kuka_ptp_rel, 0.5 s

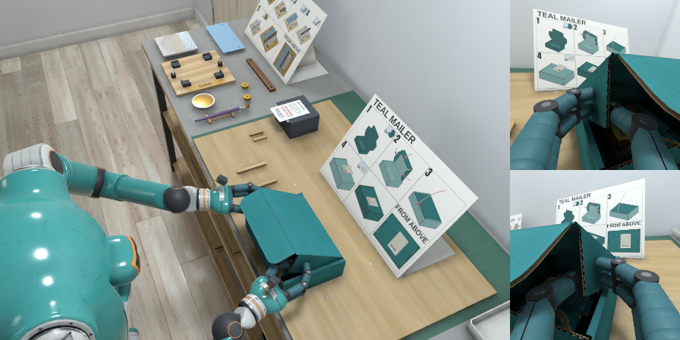R joints 26 37 -30 123 -18 -38 149, 543 -113 123, 93 35 -8, 34 -93 -10, 6, tips 0 -13 145, 12 9 146, -12 11 146. L joints 27 36 -31 122 -18 -38 147, 547 110 124, 93 -35 -8, -34 -94 7, 0, tips 0 8 145, 12 -6 145, -12 -7 145. Torso joints 458. Base. Camera 211 -592 1091, 27 62 -74, 92 -40 0

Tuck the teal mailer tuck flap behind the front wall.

R: PTP_REL {A1 2.25, A2 8.94, A3 -3.10, A4 9.09, A5 10.70, A6 -10.82, A7 -4.33}
R: GRIP(70.8)
R: SET_thumb({thumb_x 0.0, thumb_y -28.8, thumb_z 0.8})
R: SET_index({index_x 0.0, index_y 32.7, index_z 2.0})
R: SET_middle({middle_x 0.0, middle_y 31.8, middle_z 1.5})
L: SET_index({index_x 0.0, index_y -1.1, index_z 1.1})
